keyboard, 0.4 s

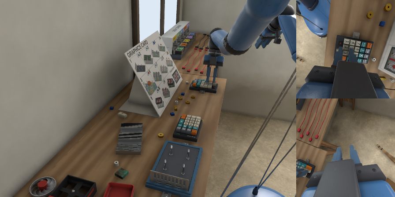R 599 372 1317, -10 82 56, 98 0 18, 28. L 320 514 1180, -11 94 -31, -94 0 33, 21. Base. Camera 564, 0 47 88, 100 0 0

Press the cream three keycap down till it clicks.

L> d10 r1 s1 i11 l5
